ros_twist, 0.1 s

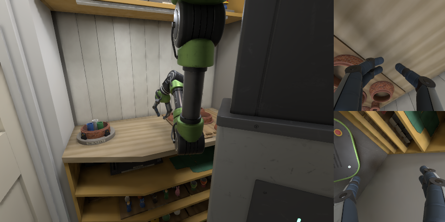R 310 -108 738, 45 8 -89, 89 -4 45, 126, tips 0 -75 146, 12 74 147, -12 74 147. L 379 468 926, 9 10 -99, 3 99 10, 26, tips 0 22 145, 12 -20 147, -12 -22 147. Base. Camera -397 110 1239, 87 37 -32, 39 -92 0

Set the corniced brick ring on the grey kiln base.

right_twist: {linear: {x: 0.000, y: 0.000, z: 0.000}, angular: {x: 0.00, y: 0.00, z: 0.00}}
right_gripper: {position: 0.126}
right_thumb: {thumb_x: 0.000, thumb_y: 0.000, thumb_z: 0.000}
right_index: {index_x: 0.000, index_y: 0.000, index_z: 0.000}
right_middle: {middle_x: 0.000, middle_y: 0.000, middle_z: 0.000}
left_twist: {linear: {x: 0.166, y: -0.176, z: -0.010}, angular: {x: 0.19, y: 0.06, z: -0.24}}
left_gripper: {position: 0.025}
left_thumb: {thumb_x: 0.000, thumb_y: 0.000, thumb_z: 0.000}
left_index: {index_x: 0.000, index_y: 0.000, index_z: 0.000}
left_middle: {middle_x: 0.000, middle_y: 0.000, middle_z: 0.000}
cmd_vel: {linear: {x: 0.000, y: 0.000}, angular: {z: 0.00}}
